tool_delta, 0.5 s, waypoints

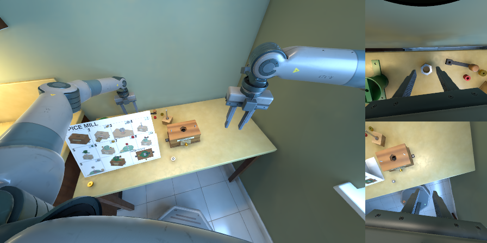R 212 390 323, 0 100 0, 98 0 -17, 44. L -387 659 663, 0 100 0, 93 0 36, 66. Base. Camera 712, 0 75 66, 100 0 0

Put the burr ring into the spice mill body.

R500500500 L498501528 B500500500
